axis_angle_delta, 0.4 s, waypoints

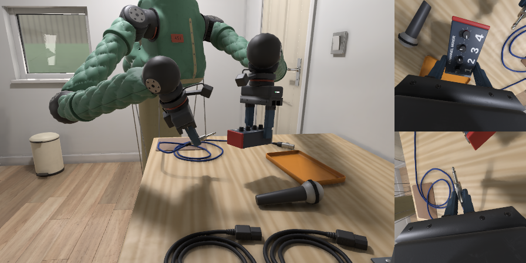R 771 -395 875, -6 51 -86, 86 -42 -30, 12. L 884 -271 901, 7 -10 -99, -99 13 -8, 60. Camera 1321 -806 1098, -77 58 -28, 60 80 0

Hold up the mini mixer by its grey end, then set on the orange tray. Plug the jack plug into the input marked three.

right position: -0.1 5.1 1.2; rotation: 0.33 0.59 -0.74 32.8; gripper: 0.0
left position: 0.7 1.4 1.3; rotation: -0.19 -0.11 0.98 12.4; gripper: 5.0
